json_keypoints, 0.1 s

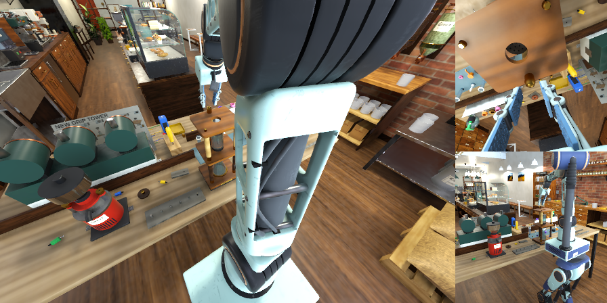R 527 -150 433, 44 -6 -89, 15 99 0, 37. Base. Head -32 45. Camera -11 93 723, 60 -37 -71, -52 -85 0
{"arm": {"points": [474.3, -142.0, 539.9, 523.1, -177.8, 432.5, 531.5, -121.5, 432.6]}, "base": [0.0, 0.0, 0.000], "head": [-0.551, 0.784]}

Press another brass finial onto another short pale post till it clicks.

{"arm": {"points": [485.2, -142.9, 556.9, 529.4, -180.8, 447.6, 538.6, -119.6, 447.6]}, "base": [0.0, 0.1, 0.000]}
